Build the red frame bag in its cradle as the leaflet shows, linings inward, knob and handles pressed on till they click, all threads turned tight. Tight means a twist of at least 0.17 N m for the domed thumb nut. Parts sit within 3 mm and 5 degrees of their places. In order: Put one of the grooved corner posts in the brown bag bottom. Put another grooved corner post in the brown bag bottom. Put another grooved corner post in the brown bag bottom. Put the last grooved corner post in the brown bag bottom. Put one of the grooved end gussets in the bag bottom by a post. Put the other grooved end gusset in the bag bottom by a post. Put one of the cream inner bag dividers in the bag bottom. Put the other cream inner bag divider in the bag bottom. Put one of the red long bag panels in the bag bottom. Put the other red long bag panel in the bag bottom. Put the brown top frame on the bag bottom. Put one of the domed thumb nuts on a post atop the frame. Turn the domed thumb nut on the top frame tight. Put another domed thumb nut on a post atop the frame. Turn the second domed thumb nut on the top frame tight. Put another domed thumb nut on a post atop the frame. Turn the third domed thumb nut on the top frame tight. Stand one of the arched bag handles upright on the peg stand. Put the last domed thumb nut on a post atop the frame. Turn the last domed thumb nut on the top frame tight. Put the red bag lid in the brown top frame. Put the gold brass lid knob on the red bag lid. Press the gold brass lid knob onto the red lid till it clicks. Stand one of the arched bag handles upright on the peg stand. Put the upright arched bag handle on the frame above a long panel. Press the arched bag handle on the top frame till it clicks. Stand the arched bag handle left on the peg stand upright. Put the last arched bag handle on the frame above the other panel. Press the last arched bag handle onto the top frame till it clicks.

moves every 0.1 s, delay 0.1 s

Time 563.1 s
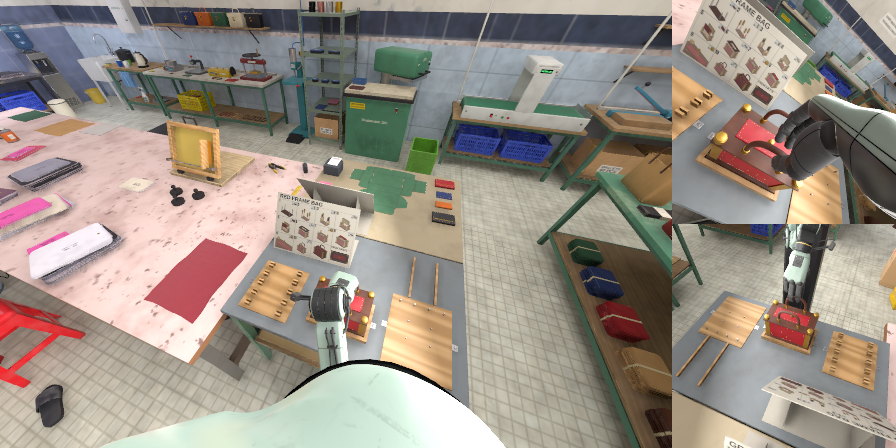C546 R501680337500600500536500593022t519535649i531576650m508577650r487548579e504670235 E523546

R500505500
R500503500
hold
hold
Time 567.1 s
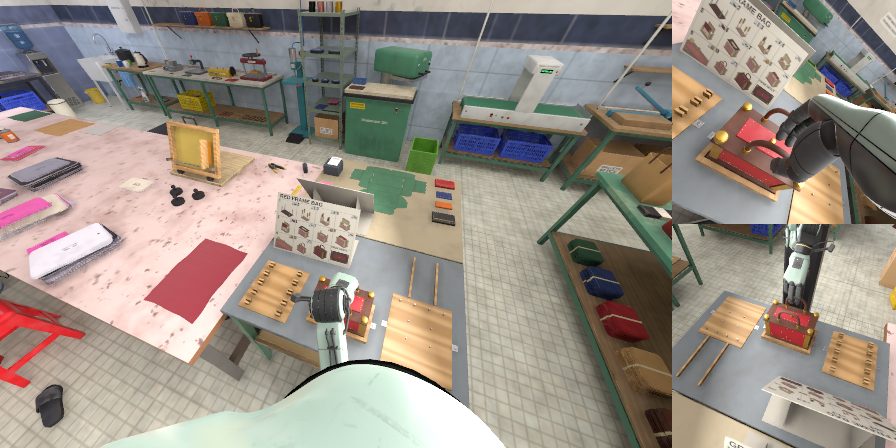C546 R501681337500600500536500593032t519531649i531582650m508582650r487549577e504670235 E523546

R500484500t500494500i500506500m500506500r500500502
R500481500t500490500i500510500m500510500
R502480500t500489500i500511500m500511500
R511477500t500491500i500509500m500509500
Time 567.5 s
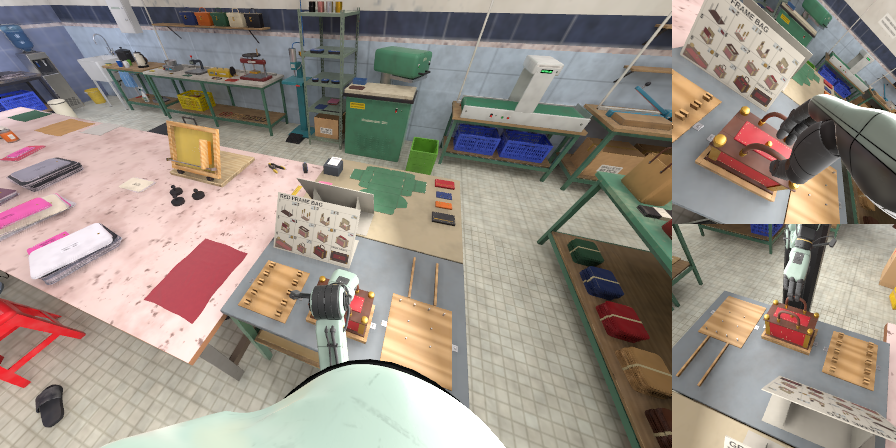C546 R501674337500600501536500593046t519524649i531589650m508589650r487548580e504670240 E523546

R522476501
R534479502
R543483502
R547488501
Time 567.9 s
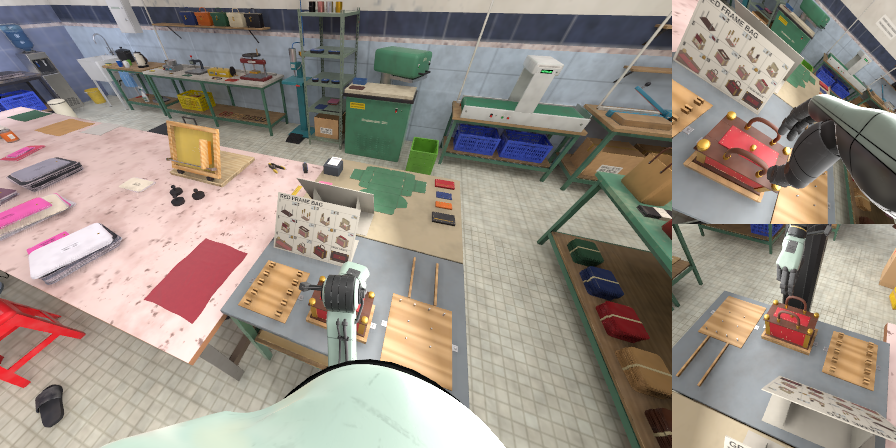C546 R513665337499600500536500593060t519517649i531596650m508596650r487548580e504670249 E523546

R547491501
R542492502
R535494501
R525496501
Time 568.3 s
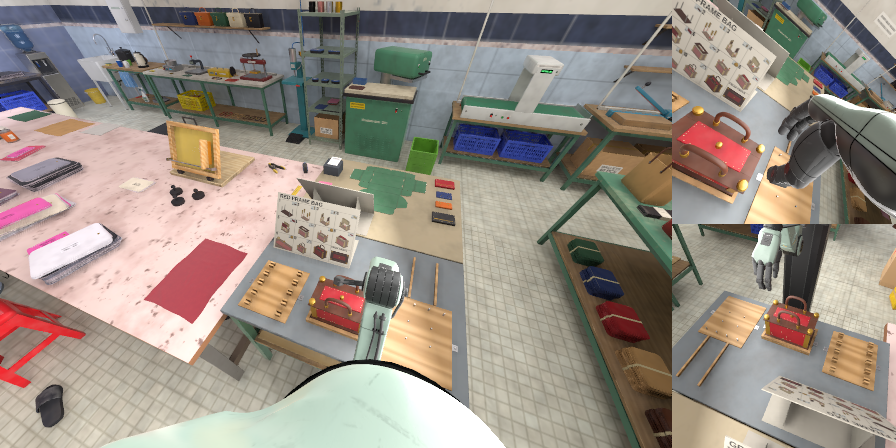C546 R532661337499600500536500593060t519517649i531596650m508596650r487548580e509669256 E523546

R516498501
R508499500
hold
hold
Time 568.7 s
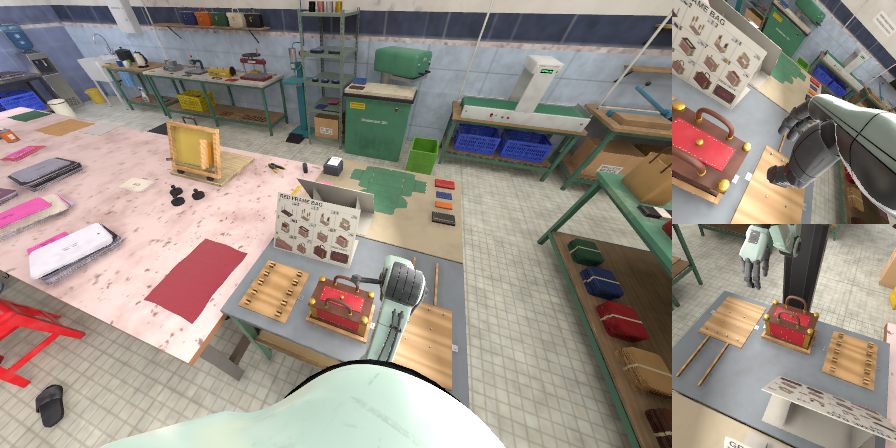C546 R539660338499600500536500593060t519517649i531596650m508596650r487548580e510669258 E523546

R500500500
hold
hold
hold
